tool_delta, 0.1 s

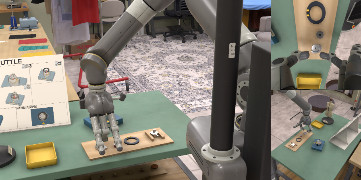R -136 628 1223, 1 100 -3, 36 -3 -93, 30, tips 0 -31 157, 30 119 162, 0 22 160, -30 119 162. Camera 678, -1 35 94, 100 2 0

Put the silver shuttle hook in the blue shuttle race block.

R501500501500500500492t500505501i500505495m500496500r500505495
